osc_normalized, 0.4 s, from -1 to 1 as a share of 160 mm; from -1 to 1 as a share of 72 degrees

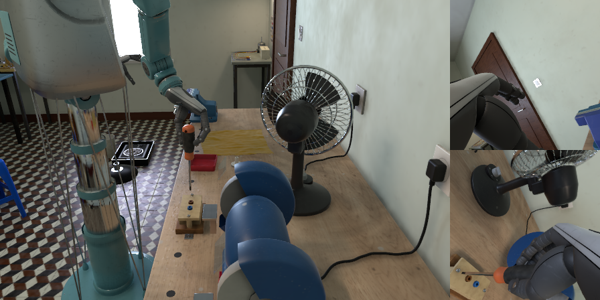R 116 -542 213, -36 -30 -88, 67 -74 -2, 22, tips 15 28 124, 21 64 125, 4 66 125. L 365 306 223, 71 -22 -67, -70 -10 -71, 96, tips 15 12 123, 21 -106 124, 4 -106 125. Base. Camera -335 -1312 577, 54 74 -41, 80 -60 -2

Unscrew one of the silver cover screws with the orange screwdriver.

[0.004, -0.030, 0.001, 0.001, 0.000, -0.577, 0.85, 0.000, 0.000, 0.000, 0.000, 0.000, 0.000, 0.000, 0.000, 0.000, 0.000, 0.000, 0.000, 0.000, 0.000, 0.000, -1.00, 0.000, 0.000, 0.000, 0.000, 0.000, 0.000, 0.000, 0.000, 0.000, 0.000, 0.000, 0.000]
